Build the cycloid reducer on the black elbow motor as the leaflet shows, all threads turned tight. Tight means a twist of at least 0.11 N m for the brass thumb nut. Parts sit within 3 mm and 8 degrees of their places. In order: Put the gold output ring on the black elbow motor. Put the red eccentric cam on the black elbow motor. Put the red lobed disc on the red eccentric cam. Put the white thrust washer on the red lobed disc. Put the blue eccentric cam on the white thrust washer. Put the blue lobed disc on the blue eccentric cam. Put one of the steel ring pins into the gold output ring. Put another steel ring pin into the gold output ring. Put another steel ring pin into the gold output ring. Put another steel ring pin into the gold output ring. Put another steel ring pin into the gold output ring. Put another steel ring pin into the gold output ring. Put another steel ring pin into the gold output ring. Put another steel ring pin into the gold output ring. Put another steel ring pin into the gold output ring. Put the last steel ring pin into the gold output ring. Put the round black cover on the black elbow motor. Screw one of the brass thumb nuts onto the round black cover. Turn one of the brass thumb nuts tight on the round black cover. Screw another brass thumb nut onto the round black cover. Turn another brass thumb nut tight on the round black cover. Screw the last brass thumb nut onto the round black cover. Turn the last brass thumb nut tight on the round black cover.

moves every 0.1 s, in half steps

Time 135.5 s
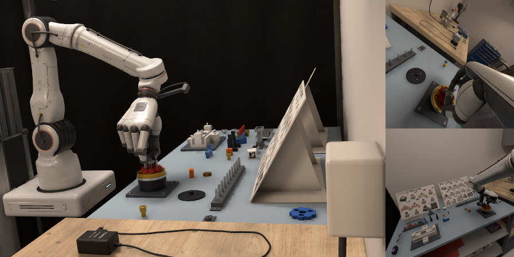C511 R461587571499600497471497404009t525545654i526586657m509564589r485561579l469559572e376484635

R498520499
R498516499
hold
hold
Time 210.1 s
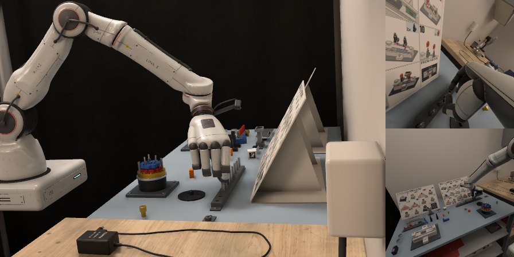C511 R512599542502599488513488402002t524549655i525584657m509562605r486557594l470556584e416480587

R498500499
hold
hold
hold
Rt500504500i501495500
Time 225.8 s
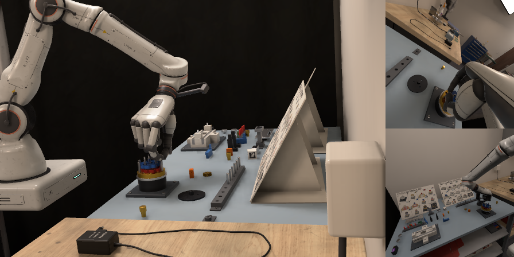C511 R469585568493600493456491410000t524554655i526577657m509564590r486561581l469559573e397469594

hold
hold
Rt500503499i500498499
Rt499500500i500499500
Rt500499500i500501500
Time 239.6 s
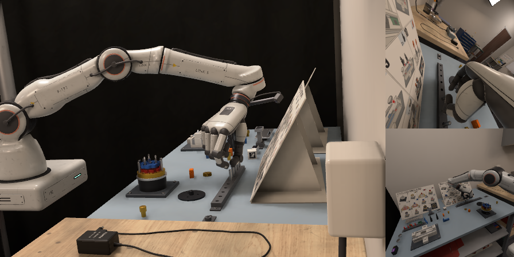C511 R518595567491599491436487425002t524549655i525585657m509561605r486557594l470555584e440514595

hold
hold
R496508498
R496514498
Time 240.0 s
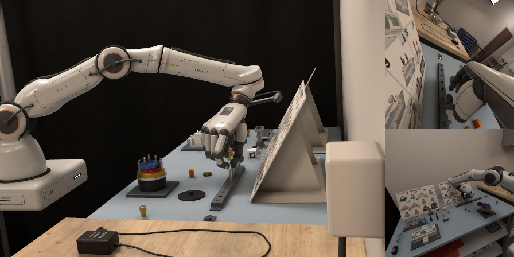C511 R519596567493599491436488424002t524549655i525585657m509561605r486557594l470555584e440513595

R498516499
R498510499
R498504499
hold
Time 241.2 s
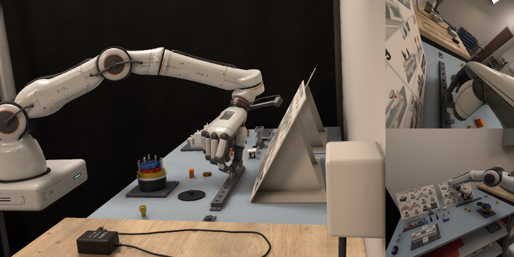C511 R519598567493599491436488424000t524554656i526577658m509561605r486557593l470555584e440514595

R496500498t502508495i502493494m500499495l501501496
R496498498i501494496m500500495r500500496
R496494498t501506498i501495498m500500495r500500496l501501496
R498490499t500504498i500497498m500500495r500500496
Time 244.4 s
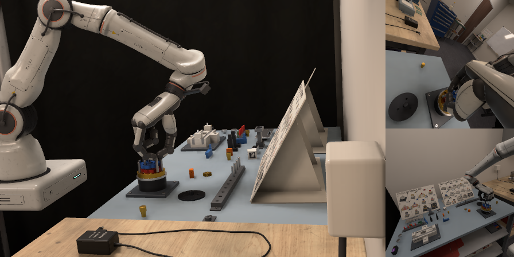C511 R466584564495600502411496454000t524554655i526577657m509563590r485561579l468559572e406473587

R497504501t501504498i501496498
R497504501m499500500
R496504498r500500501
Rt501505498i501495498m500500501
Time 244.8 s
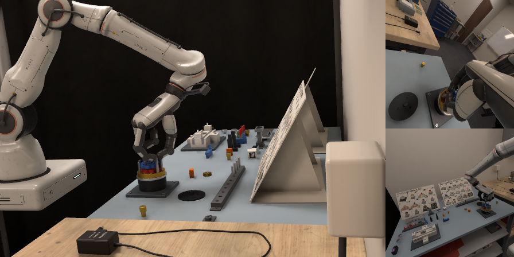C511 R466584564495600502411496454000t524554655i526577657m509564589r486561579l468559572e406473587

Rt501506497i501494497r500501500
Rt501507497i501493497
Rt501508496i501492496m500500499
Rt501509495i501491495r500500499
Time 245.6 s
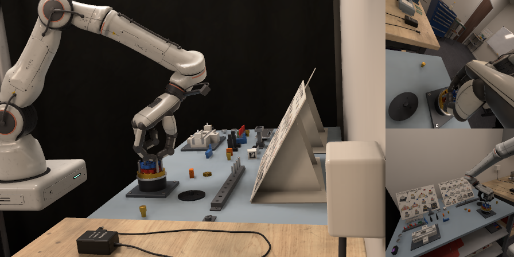C511 R466584564495600502411496454000t524554654i526577657m509564589r486561579l468559572e406473587

hold
R496498498
R496494498
R497494501t501508496i501493496
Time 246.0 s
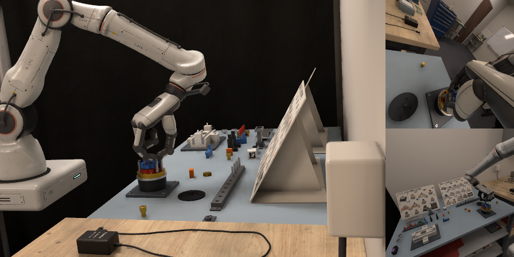C511 R466584564494600502411496454000t524554655i526577657m509564589r486561579l468559572e406473587

R497494501t501506498i501495498
Rt501505498i501496498
Rm500500501
R499498497r500500501
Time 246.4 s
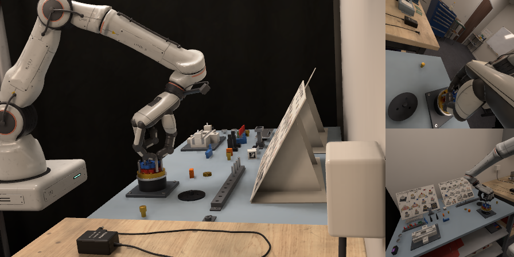C511 R466583564494600502411496454000t525554655i526577657m509564589r486561579l468559572e406473587

R502496494t500504498l501500501
R504492491
hold
R499496497
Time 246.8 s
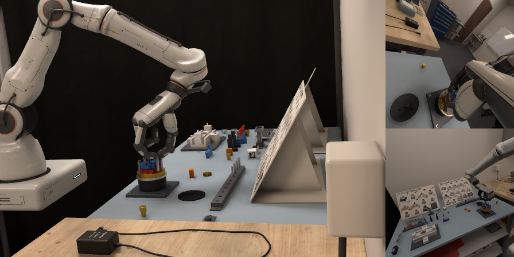C511 R467583563494600502411496454000t524554655i526577657m509564590r486561581l469559573e406473587

hold
hold
R495500502508500491500
R492500503514500482500
R490500502510500487500t500505498
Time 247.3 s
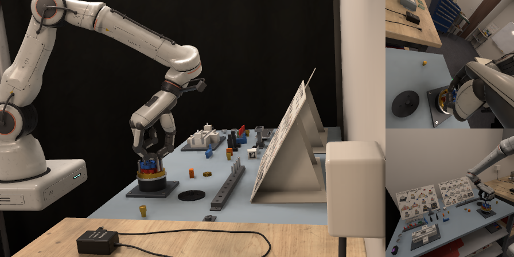C511 R467583564502600508411506454000t524554655i526577657m509564590r486561581l469559573e402471586

R495500502t501506497i501495497r500500499
R497502501t501505498i501496498l500500499
R497504501
R498504499i500496498l501500500
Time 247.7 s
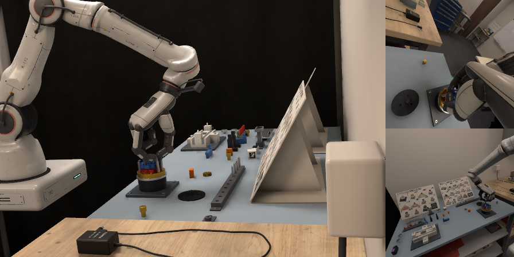C511 R466584564502600509412506454000t525554655i527577657m509564590r486561580l468559572e401470586

R498504499t500504498
hold
Rt501505498
Rt501506497i501495497
Rt501507497i501494497
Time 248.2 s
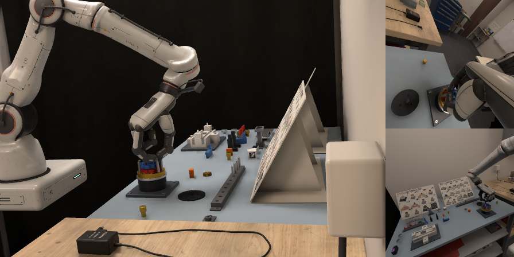C511 R467584564503600509412506454000t524554655i526577657m509564590r486561580l469559573e401470586

Rt501508496i502492496
R496502498t501509496
R496504498m500500499
Ri501491496
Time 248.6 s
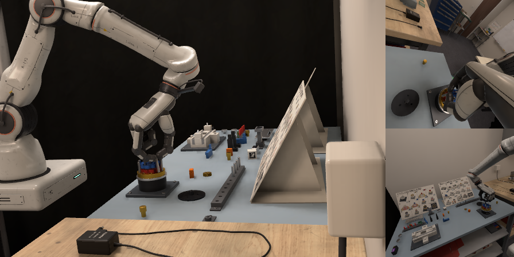C511 R466584564503600509412507454000t524555654i527577657m509564590r486561580l469559573e401470586

hold
R498504499
hold
hold
R498498499
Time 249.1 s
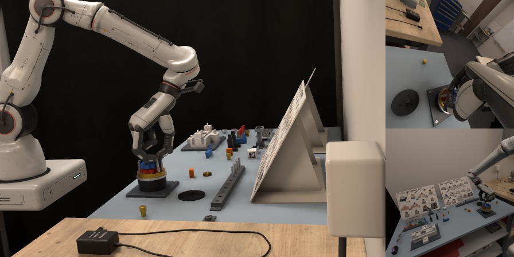C511 R466584564503600509412507454000t524554655i526577657m509564589r486561580l469559573e401470586

R498492499
Rt502508496i502493496r499500499l500501499
Rt501505497i501495497
Ri501496498
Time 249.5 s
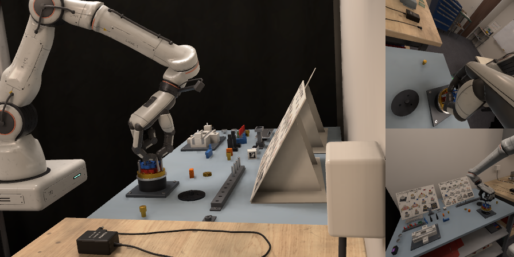C511 R466583564502600509412506454000t524554655i527577657m509564589r485561579l469560572e401470586

Rm500500501l501499501
Rr500500501
R496498498
R494498498
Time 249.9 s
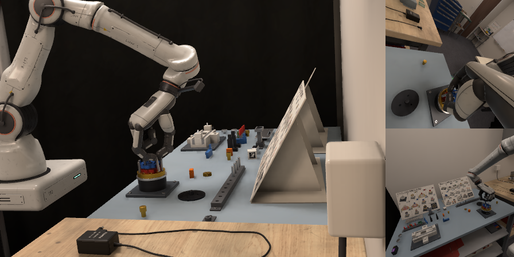C511 R466583564502600509412506454000t524554655i527577657m509564590r485561580l469559573e400470586

R494500498
R496502498
R498504499
R498504499
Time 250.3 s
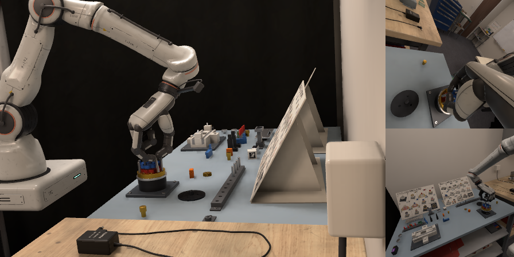C511 R466584564502600509412506454000t524554655i527577657m509564590r486561580l469559573e400470586

hold
Ri500495497
Rt501506497r500500499
Rt501507497i501493496
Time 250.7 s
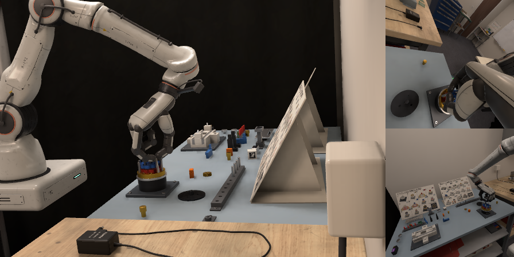C511 R466584564503600509412506454000t524554654i526577657m509564590r486561580l469559573e401470586

Rt502509496i502492495
R498502499i502491495
R498504499m500500499
hold
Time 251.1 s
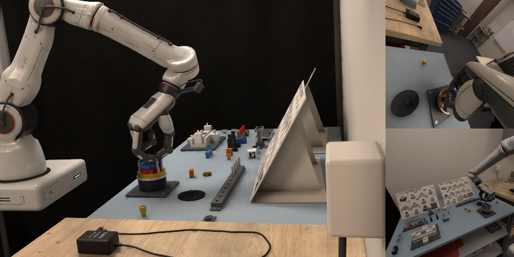C511 R466584564503600509412506454000t524554654i527577657m509564589r486561580l469559573e401470586

Rl500501499
hold
hold
R498498499
R496492498
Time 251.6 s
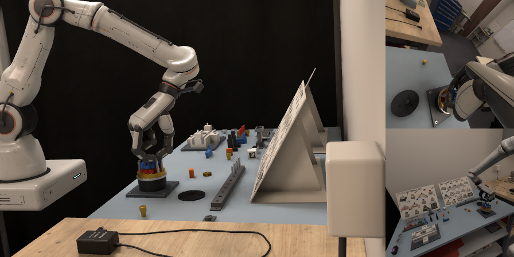C511 R466584564502600509412506454000t524554655i527577657m509564589r486561579l468560572e401470586

Rt501508497i501493496
Rt501505498i501495498r500501499
Ri501496498
Rm500500501r500500501l501499501
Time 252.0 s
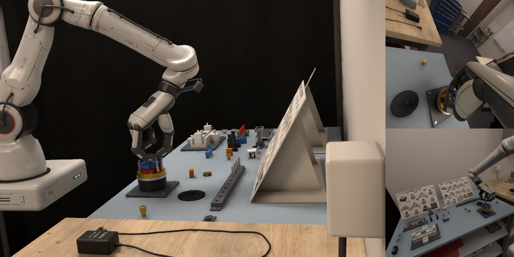C511 R466583564502600509412506454000t525554655i527577657m509564589r486562579l468560572e400470586

hold
R501498503t501504498
R505498504
R505500504
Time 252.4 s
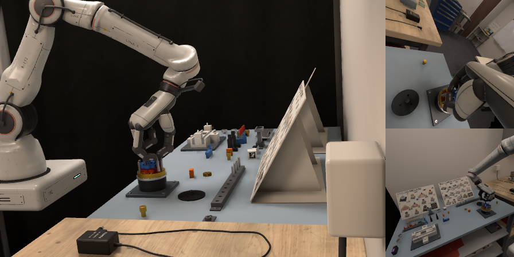C511 R467583564502600509412506454000t525554655i527577657m509564590r486561580l469559573e401470586

R499502502
R498504499
R498504499
hold
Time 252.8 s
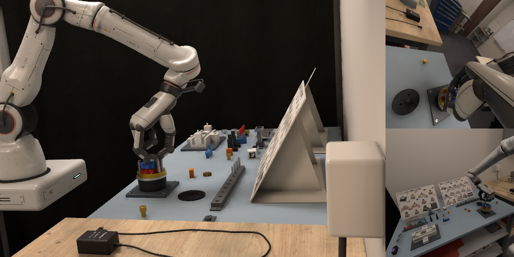C511 R467584565502600509411506454000t525554655i527577657m509564590r486561580l469559573e401470586

Rt501505497i500495497
Rt501506497r500500499
Rt501507497i501494497
Rt501509496i501492496l500501500
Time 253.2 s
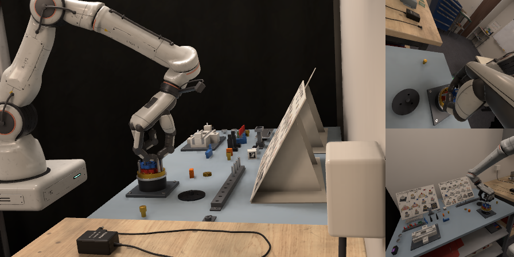C511 R467584565503600509412506454000t525554654i526577657m509564590r486561580l469559573e401470586

R498498499t501510496
R498494499m500500499
Rt501508496i501493496l501500500
R496496498t501505498i501495497
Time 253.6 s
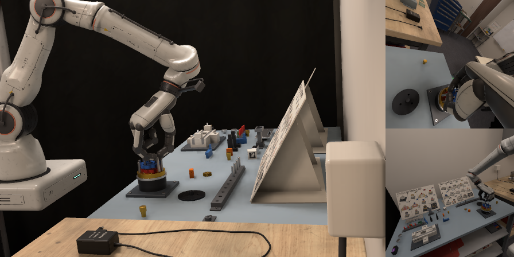C511 R467583565502600509412506454000t524554655i526577657m509564589r486561580l469560572e401470586

Rt501504498i501496498
Rm500500501
R498498499
R497498497r499500500
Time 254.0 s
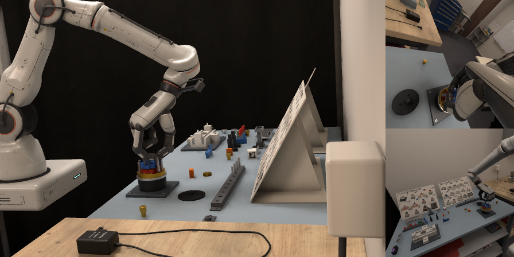C511 R467583565502600509412506454000t525554655i526577657m509564589r486561580l469559572e401470586

R498498495
R498500495
R497502497
R498504499
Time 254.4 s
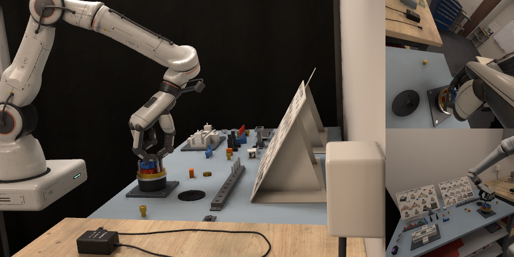C511 R467584564502600509412506454000t525554655i526577657m509564590r485561580l469559572e401470586

R498504499
hold
Rt501505498i501495497
Rt501506497i501494496
Rt501507497i501493496
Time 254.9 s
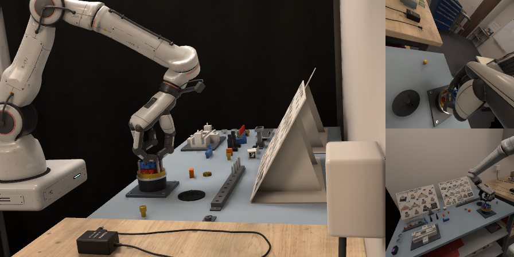C511 R467584564503600509412506454000t525554655i526577657m509564590r485561580l469559572e401470586

Rt501508496i501492495
R497498501t502509496i502491495
R497494501m500500499
Rt501508497i501492496r500501499
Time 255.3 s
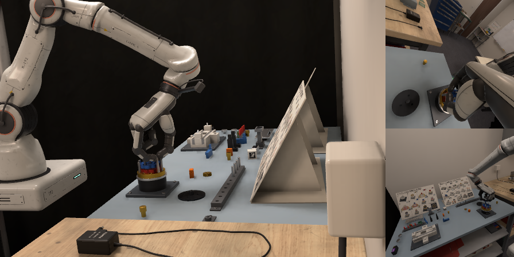C511 R467584564502600509412506454000t525554655i527577657m509564589r485561580l469559572e401470586

R498496499t500505498i500495498
Rt500504498i500496498
Rm500500501
Rr500499500
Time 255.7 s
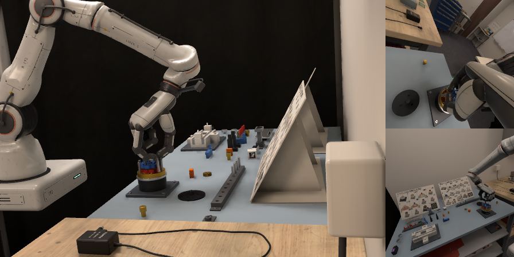C511 R467583564502600509412506454000t524554655i526577657m509564589r485562579l469559572e401470586

R495498502r500499501
R494498504
hold
R497502501
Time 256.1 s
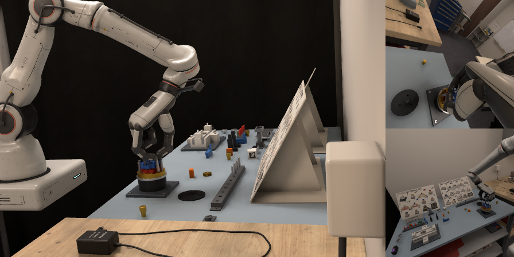C511 R466583565502600509412506454000t524554655i526577657m509564589r486561580l469559573e400470586

R496504500
R496504498
R498502499
Rt501505498i501495497
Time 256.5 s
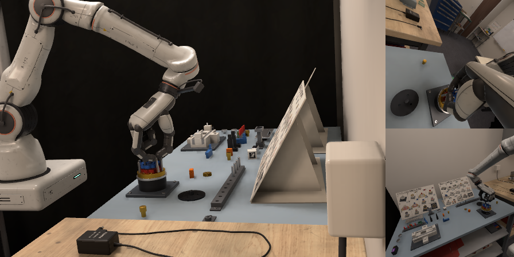C511 R466584565503600509412506454000t524554655i526577657m509564589r486561580l469559573e401470586

R498502499i501494497r500501499
Rt501506497
Rt501508497i501492496
R498496499t501509496i502491495
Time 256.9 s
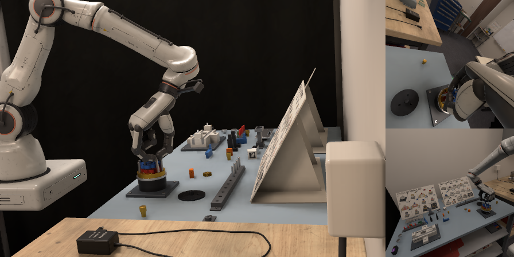C511 R466584565503600509412506454000t524554654i526577657m509564589r486561580l469559572e401470586

R498494499
R498494499t501508497i502492496m500500499
Rt501505498i501495497
Rt500504498
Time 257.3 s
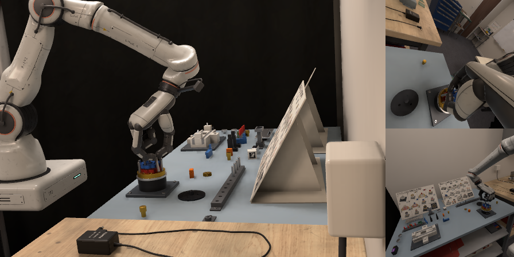C511 R466583565502600509412506454000t525555655i527577657m509564589r486561580l469559572e400470586

Rm500500501
R498498499
R502494494t501504498
R505490489
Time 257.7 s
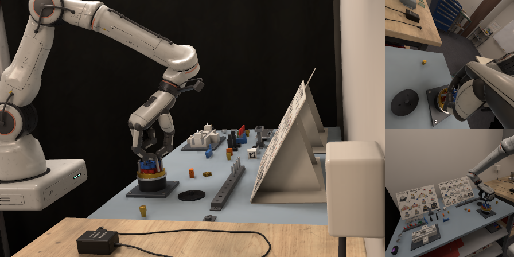C511 R467583564502600509412506454000t524554655i527577657m509564590r486561580l469559572e400470586

R504492491
hold
hold
hold
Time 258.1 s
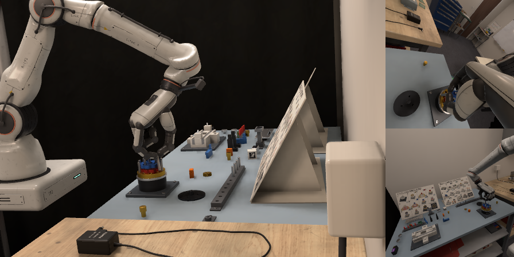C511 R467582563502600509412506454000t525554655i527577657m509564590r486561580l469559572e401470586

R493502501506500492500
R489504504510500487500
R489502504507500490500
R494502504t501506497
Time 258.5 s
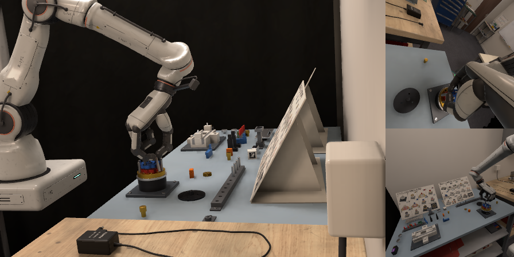C511 R466583564509599513412514454000t525554655i527577657m509564590r486561580l469559572e396468586

R497502501t501505498
R498502499t500504498i500496498
R498504499
R498504499
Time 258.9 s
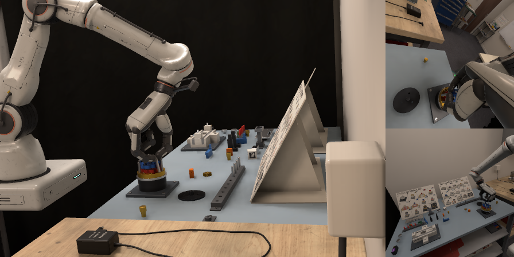C511 R466584564509599513412514454000t524554655i526577657m509564590r486561580l469559572e397468586

R498504499t501505498
Rt501506497i501495497
Ri501494497
Rt501507497i501493496
Rt502509496i502491495m500500499
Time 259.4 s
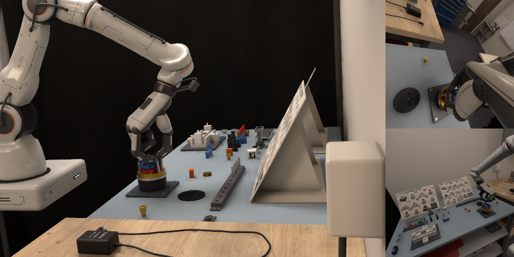C511 R466584564509599513412514454000t524554654i526577657m509564590r486561580l469559572e397468586

hold
R498504499
Rt501509496
hold
hold
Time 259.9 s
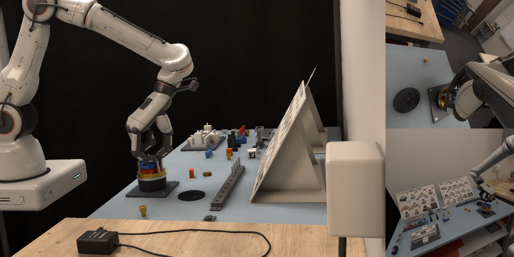C511 R466584564509599513412514454000t525554654i527577657m509564589r486561580l469559572e397468586

R498498499
R498494499
R498492499t501508497i501492496
Rt501505498i501495497
